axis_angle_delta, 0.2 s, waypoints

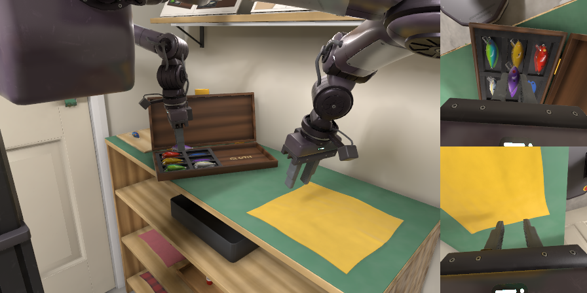R 429 -250 890, 9 28 -96, -95 32 0, 34. L 407 142 872, 7 -4 -100, 49 87 0, 20. Base. Camera -128 -548 1202, 67 65 -36, 70 -71 1

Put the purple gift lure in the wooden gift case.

right position: 0.0 0.0 0.0
left position: 4.4 -2.0 -0.8; rotation: -0.81 -0.56 0.18 0.4; gripper: 1.8
base: 0.0 0.0 0.0
